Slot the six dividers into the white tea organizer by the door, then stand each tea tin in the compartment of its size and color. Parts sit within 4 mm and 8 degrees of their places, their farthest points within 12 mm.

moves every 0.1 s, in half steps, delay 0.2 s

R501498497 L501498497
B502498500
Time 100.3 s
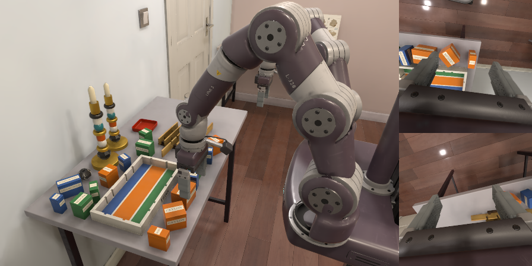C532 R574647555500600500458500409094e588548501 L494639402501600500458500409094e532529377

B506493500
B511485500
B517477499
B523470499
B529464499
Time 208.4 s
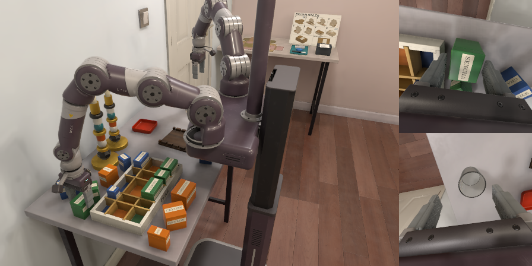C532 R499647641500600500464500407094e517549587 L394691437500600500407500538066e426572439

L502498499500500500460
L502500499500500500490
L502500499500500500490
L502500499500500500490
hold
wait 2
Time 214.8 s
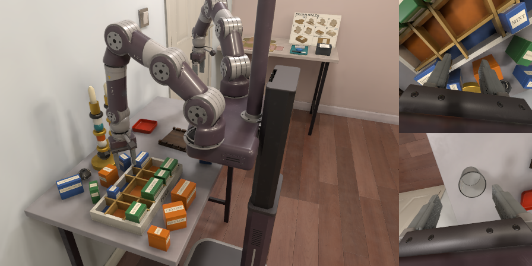C532 R499647641500600500464500407094e517549587 L425679481501600498414500449052e444555474

L478518561503472501500
L490518528503486501500
L496510509503494501500
hold
L501498497
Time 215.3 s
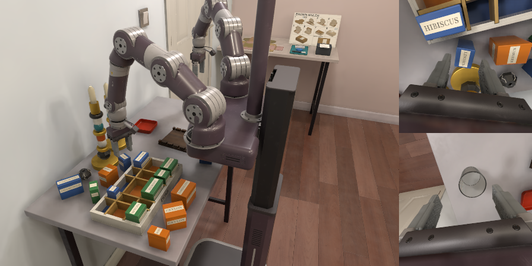C532 R499647641500600500464500407094e517549587 L419682499501600499431500427052e444562482

hold
L502512499500502500500
L500530500500504500500
L500542500
L502542499
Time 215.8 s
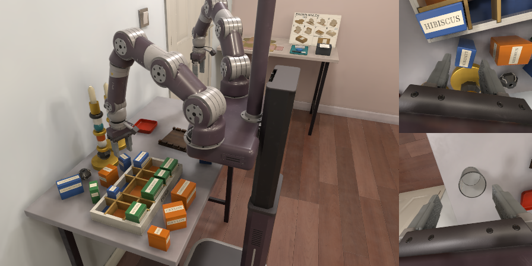C532 R499647641500600500464500407094e517549587 L419684499501600499431500428052e443564483

L504530498
L503512496
hold
L501498497
L501498497502500499460
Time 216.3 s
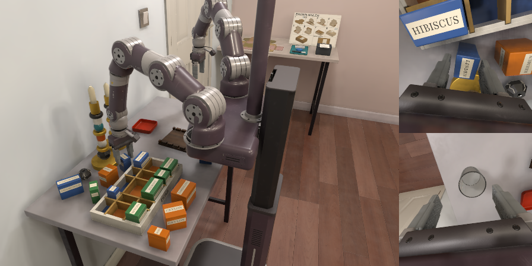C532 R499647641500600500464500407094e517549587 L419691500501600499430500428052e441570484

L501498497502500499460
L501498497500500500463
hold
hold
hold
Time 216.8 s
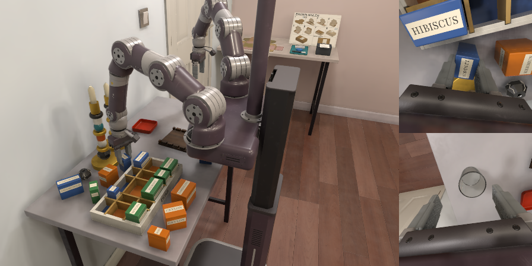C532 R499647641500600500464500407094e517549587 L419691499501600499430500428037e441570484

L501484497
L501464497500502500500
L505434493500510500500
L512414484500524500500
L522410470500550500500
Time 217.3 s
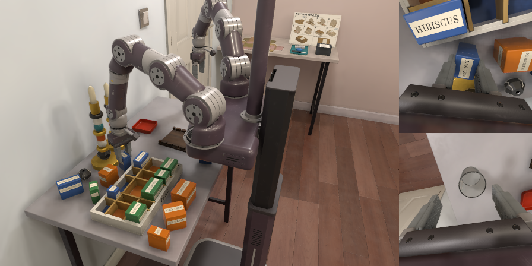C532 R499647641500600500464500407094e517549587 L419687499501600499429500429037e443564482

L531422456500574500500
L535450447499588498500
L537478446499592498500
L537494446497592499500
L535500452498584501500
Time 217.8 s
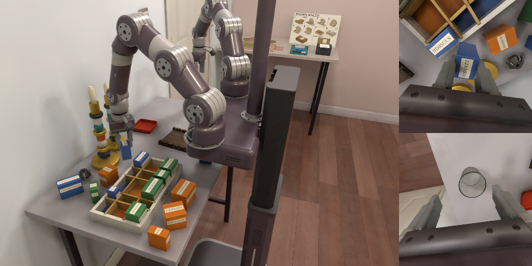C532 R500647641500600500464500407094e517549587 L425668490500600500402500479037e450547474

L526506464500560500500
L516510478500534500500
L508508489499516498500
hold
L501500497500500500500
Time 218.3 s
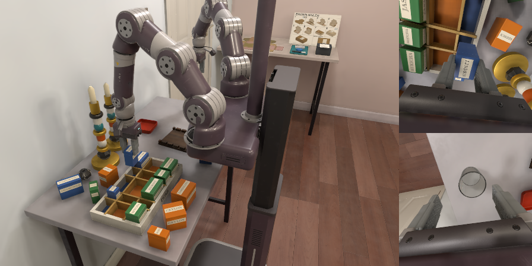C532 R499647641500600500464500407094e517549587 L432670482501600500406501533037e450546471

L501498497
hold
hold
hold
L501520497
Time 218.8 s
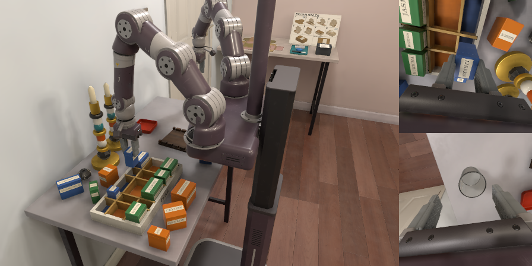C532 R499647641500600500464500407094e517549587 L432670482501600500406501534037e450546471

L501542497
L501556497
L501558497
L501554497
L501544497
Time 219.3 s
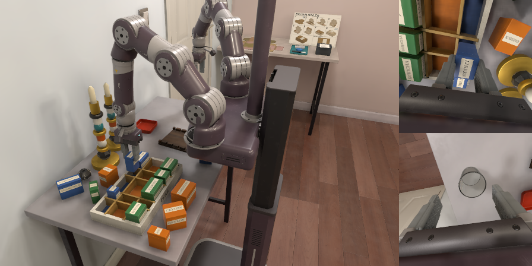C532 R499647641500600500464500407094e517549587 L432679482501600499406501534037e445555474

L502534499
L502528499
L501516497
hold
L503500496
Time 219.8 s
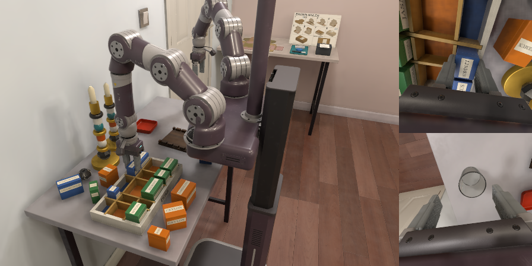C532 R499647641500600500464500407094e517549587 L432690482501600499406501534037e441563476

hold
L503500496500500500510
L501500497500500500508
hold
hold
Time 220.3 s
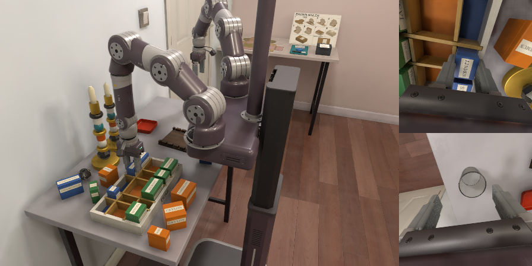C532 R499647641500600500464500407094e517549587 L432690482501600500406501534047e441563476

L501496497
L501480497
L494462497500502500515
L460454494495508503500
L424454486487512505500
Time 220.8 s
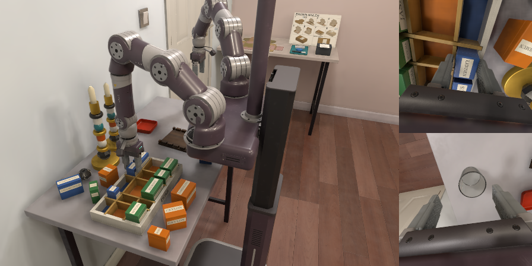C532 R499647641500600500464500407094e517549587 L431687482501600500406501534045e442560475

L403456479483514507500
L401480480480514509500
L411510482477514512500
L442518488482510512500
L477508494
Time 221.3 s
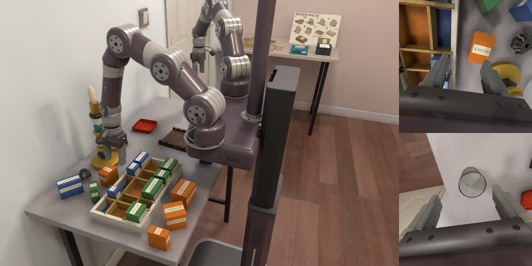C532 R499647641500600500464500407094e517549587 L411679478495599487411501545060e440560473

hold
hold
hold
hold
L504522498
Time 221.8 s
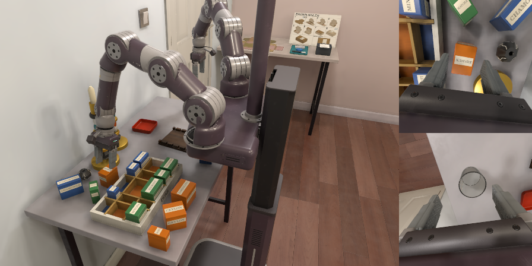C532 R500647641500600500464500407094e517549587 L406681477490598481412500547060e440562474

L506542499
L506550499
L504542498
L503524496
hold
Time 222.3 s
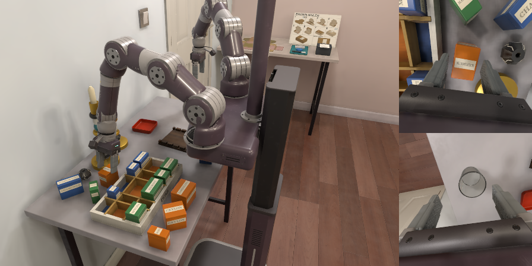C532 R499647641500600500464500407094e517549587 L407689477491598481412501547060e437570475

L501498497
hold
L501498497500500500460
L501498497500500500460
L501498497500500500460
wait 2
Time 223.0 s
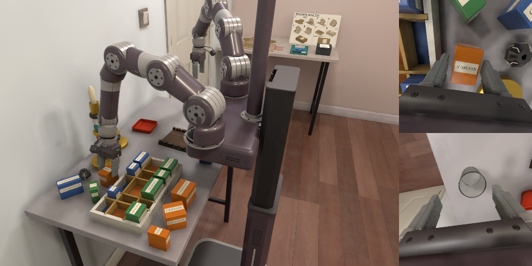C532 R499647641500600500464500407094e517549587 L407691477490598481412500547060e437571476

hold
L501500497500500500460
L501500497500500500490
L501500497500500500490
L501500497500500500490
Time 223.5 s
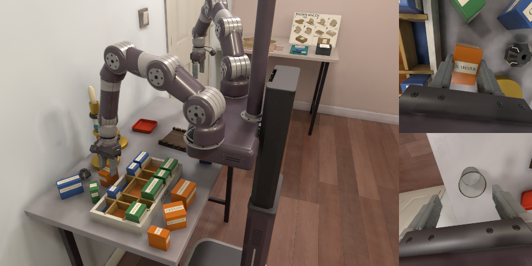C532 R499647641500600500464500407094e517549587 L407691477490598481412501548044e437571476

hold
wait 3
L501486497
L504470498
L510446497503492496500
L523426497503476494500
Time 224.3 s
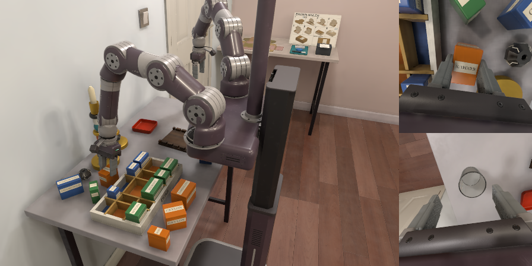C532 R499647641500600500464500407094e517549587 L406689477490598481412500548044e438568475

L550414496509442486500
L578416497515410481500
L588436499515394485500
L587460497507392492500
L581480495498398496500
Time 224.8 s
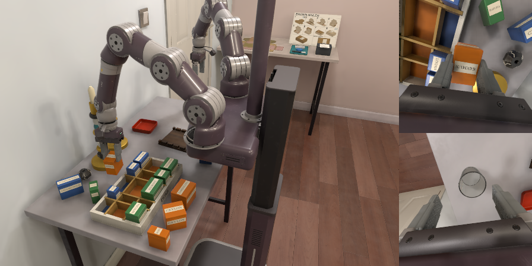C532 R499647641500600500464500407094e517549587 L418670477506599488400507502044e445551469

L579492494491402500500
L582500493484400500500
L582502493482398496500
L565510495488422495500
L540518495493452495500
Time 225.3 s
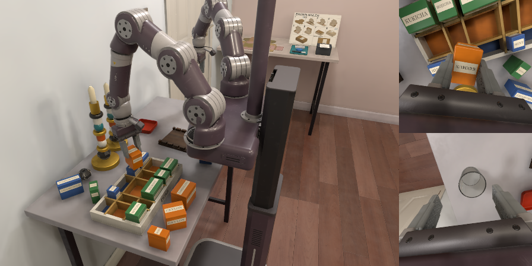C532 R499647641500600500464500407094e517549587 L439667477515598492438503421044e452545470

L518514495498478496500
L505504497
hold
hold
hold
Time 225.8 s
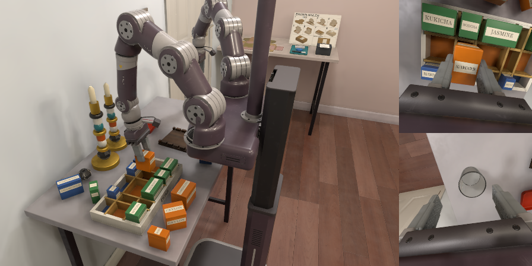C532 R499647641500600500464500407094e517549587 L446670476520598493466500406044e451547471

hold
L501520497
L501542497
L499556498
L499560498
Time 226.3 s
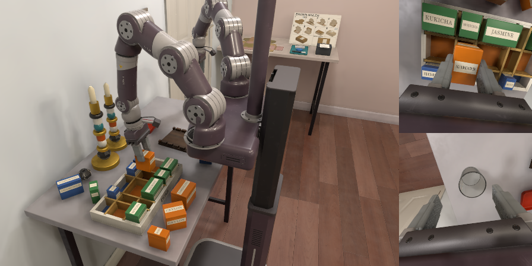C532 R499647641500600500464500407094e517549587 L447673476521598492465500406044e449551472

L503554496
L503542496
L501534497
L501528497
L501516497
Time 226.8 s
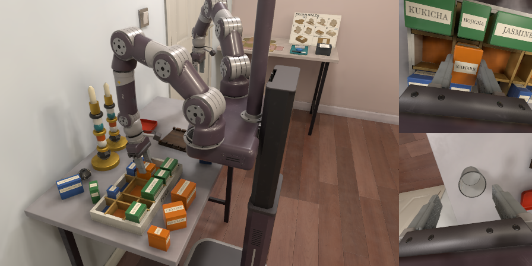C532 R499647641500600500464500407094e517549587 L447687476521598492466500406044e443562476

hold
L502502499
hold
L501498497
hold
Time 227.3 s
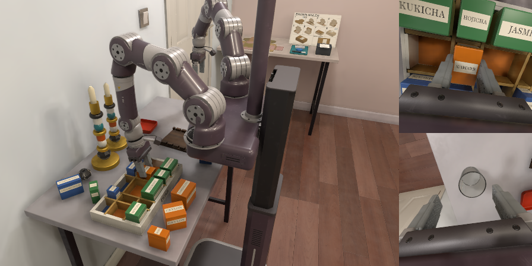C532 R499647641500600500464500407094e517549587 L446689476520598492465500406044e442564476

hold
hold
L503500496500500500510
L501500497500500500508
hold
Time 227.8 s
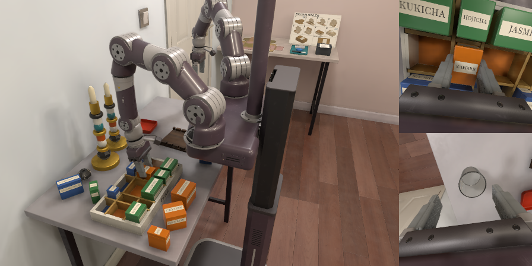C532 R499647641500600500464500407094e517549587 L446689476520598493465500406051e442564476

L502498499
hold
L501484497
L494468494501496502515
L456452478500482509500
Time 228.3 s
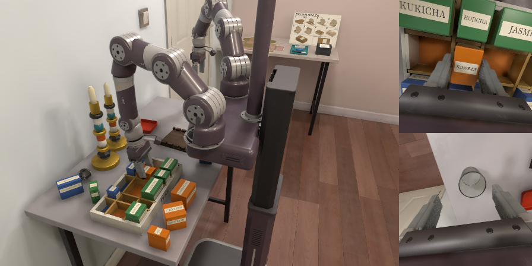C532 R499647641500600500464500407094e517549587 L446688476520598492465500406052e443563476

L411446457500464516500
L380460441500452518500
L369482436502448517500
L365498434502448517500
L368500435500446516500
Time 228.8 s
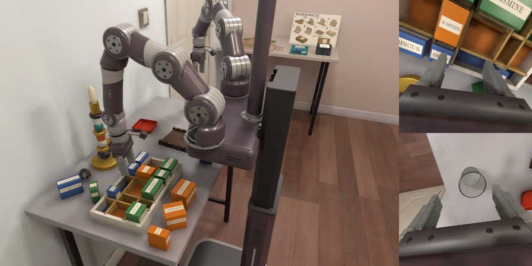C532 R499647641500600500464500407094e517549587 L424679466510599498497499400067e440556460

L391508445499454514500
L425518461498468510500
L461518478498484505500
L484508491
hold
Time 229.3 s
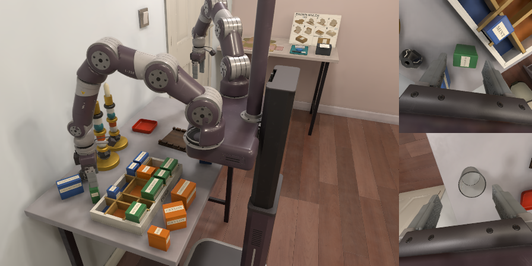C532 R499647641500600500464500407094e517549587 L400682455502600500530500405067e432563450

L501498497501500502500
hold
hold
L502520499500496500500
L503538501500494500500
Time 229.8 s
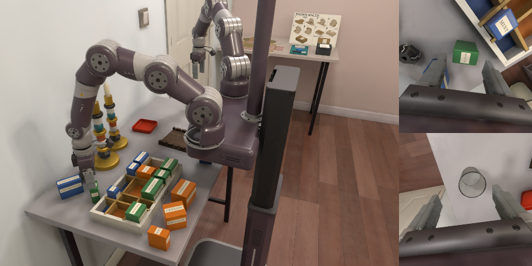C532 R499647641500600500464500407094e517549587 L399682454501600500530500405067e432563450

L503546501500496500500
L501538497
L501522497
hold
L504500498
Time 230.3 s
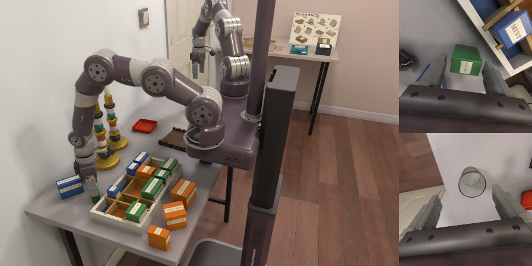C532 R499647641500600500464500407094e517549587 L399691455501600500533500406067e429571451

L504500498500498500460
L502498499500498500460
L501498497500500500460
L501498497500500500490
L501498497500500500490
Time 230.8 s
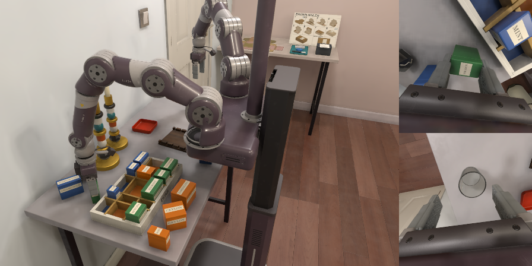C532 R499647641500600500464500407094e517549587 L399691455501600500534500406050e429571451

L502498499500500500490
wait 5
L501484497
L503464496
L511436494500496500500
L525414491500488500500
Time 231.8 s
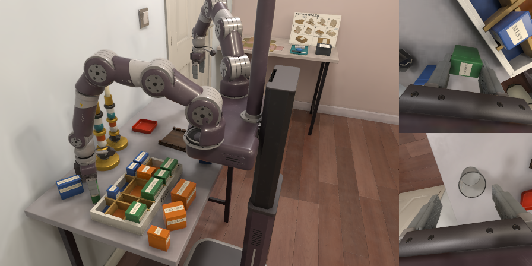C532 R499647641500600500464500407094e517549587 L399689455501600500534500406050e430568451

L555402480500474500500
L585406468502458499500
L606430461502448499500
L615456457501444497500
L617480456498442496500
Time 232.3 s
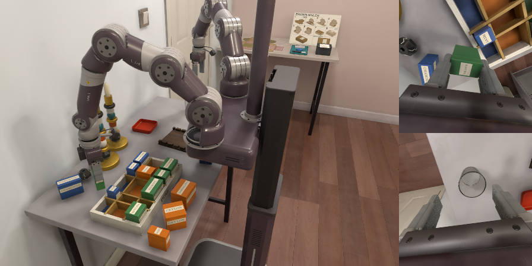C532 R499647641500600500464500407094e517549587 L412668450500600501554501416050e445546446

L615494457499442498500
L613508460501444497500
L603518463501448497500
L574526472499464498500
L546532480500480500500
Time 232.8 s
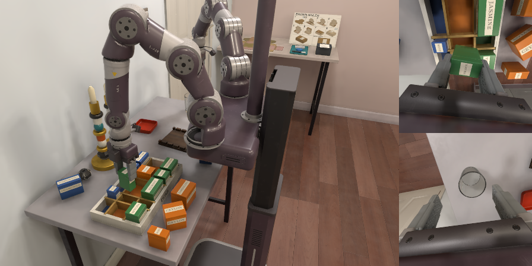C532 R499647641500600500464500407094e517549587 L442665440500600501588500453050e455539439

L522524490500490500500
hold
L502500499
hold
L504502498
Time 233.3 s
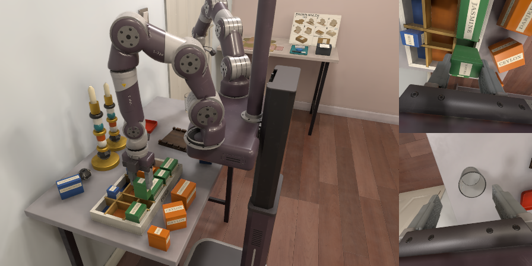C532 R499647641500600500464500407094e517549587 L450670437501600500594499466050e454543437

L504518498
L502540499
L499554498
L499560498
L501554497
